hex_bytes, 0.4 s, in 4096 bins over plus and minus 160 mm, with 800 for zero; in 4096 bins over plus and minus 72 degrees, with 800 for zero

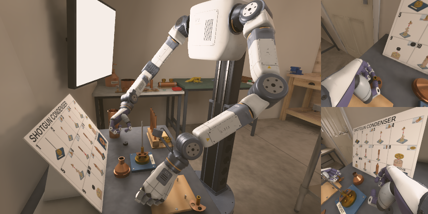R -162 374 728, 42 64 -64, -84 0 -55, 11, tips 17 29 106, 18 65 107, 6 44 74, -10 40 66, -21 39 59. L -48 448 455, -44 83 33, 44 -12 89, 1, tips 17 -34 107, 19 -56 109, 7 -43 74, -10 -40 66, -21 -39 60. Base. Camera 464, 1 31 95, 100 -3 0

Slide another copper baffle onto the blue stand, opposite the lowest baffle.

800800800800800800E30800800800800800800800800800800800800800800800800800800800800800FEA80B7EE7DE80B80B7E18017FE7E08018037DE8098007D6800800800
